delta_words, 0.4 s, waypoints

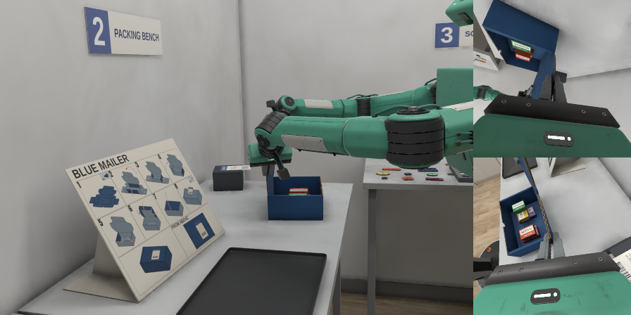R 118 289 1634, -26 66 -71, -92 4 38, 6. L 74 289 1312, -4 65 76, -99 5 -10, 5. Base. Camera 449, -1 19 98, 100 4 0

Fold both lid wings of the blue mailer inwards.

R right 8 up 1 near 20 tipaway 1 cw 21 close 3 L right 14 up 2 away 20 tipnear 1 ccw 21 open 2 B500500500
